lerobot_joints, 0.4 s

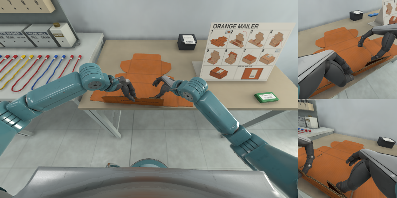R joints 33 23 -39 115 25 -66 61, 501 -27 57, 2 57 -82, 100 1 4, 69, tips 15 5 124, 21 89 126, 4 89 125. L joints 58 43 -61 119 53 -70 76, 453 80 62, -27 -46 -85, -96 5 27, 0, tips 14 -32 123, 20 -42 120, 4 -48 125. Torso joints 258. Base. Head 1 57. Camera 157 1 500, 55 1 -84, 2 -100 0
{"right_j1.pos": 33.2, "right_j2.pos": 23.3, "right_j3.pos": -39.4, "right_j4.pos": 115.5, "right_j5.pos": 24.8, "right_j6.pos": -66.2, "right_j7.pos": 61.1, "right_grip.pos": 72, "right_thumb_x.pos": 14.8, "right_thumb_y.pos": 4.8, "right_thumb_z.pos": 123.9, "right_index_x.pos": 21.2, "right_index_y.pos": 88.7, "right_index_z.pos": 125.7, "right_middle_x.pos": 4.2, "right_middle_y.pos": 88.9, "right_middle_z.pos": 125.0, "left_j1.pos": 57.6, "left_j2.pos": 43.1, "left_j3.pos": -61.4, "left_j4.pos": 118.7, "left_j5.pos": 52.7, "left_j6.pos": -70.0, "left_j7.pos": 75.9, "left_grip.pos": 0, "left_thumb_x.pos": 13.7, "left_thumb_y.pos": -31.7, "left_thumb_z.pos": 122.6, "left_index_x.pos": 20.0, "left_index_y.pos": -41.6, "left_index_z.pos": 119.8, "left_middle_x.pos": 4.2, "left_middle_y.pos": -48.1, "left_middle_z.pos": 124.9, "t1.pos": 258.4, "forward.pos": 0.0, "left.pos": 0.0, "turn_left.pos": 0.0, "pan.pos": 1.0, "tilt.pos": 56.8}

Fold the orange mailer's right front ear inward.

{"right_j1.pos": 36.3, "right_j2.pos": 29.4, "right_j3.pos": -37.1, "right_j4.pos": 111.8, "right_j5.pos": 35.2, "right_j6.pos": -57.9, "right_j7.pos": 50.5, "right_grip.pos": 45, "right_thumb_x.pos": 14.9, "right_thumb_y.pos": 17.9, "right_thumb_z.pos": 124.6, "right_index_x.pos": 21.2, "right_index_y.pos": 76.1, "right_index_z.pos": 125.2, "right_middle_x.pos": 4.2, "right_middle_y.pos": 77.0, "right_middle_z.pos": 125.6, "left_j1.pos": 57.3, "left_j2.pos": 42.9, "left_j3.pos": -61.9, "left_j4.pos": 118.0, "left_j5.pos": 52.6, "left_j6.pos": -70.1, "left_j7.pos": 75.9, "left_grip.pos": 0, "left_thumb_x.pos": 19.6, "left_thumb_y.pos": -65.8, "left_thumb_z.pos": 106.4, "left_index_x.pos": 19.0, "left_index_y.pos": -27.6, "left_index_z.pos": 110.4, "left_middle_x.pos": 5.1, "left_middle_y.pos": -37.5, "left_middle_z.pos": 118.5, "t1.pos": 258.2, "forward.pos": 0.0, "left.pos": 0.0, "turn_left.pos": 0.0, "pan.pos": 1.0, "tilt.pos": 56.8}
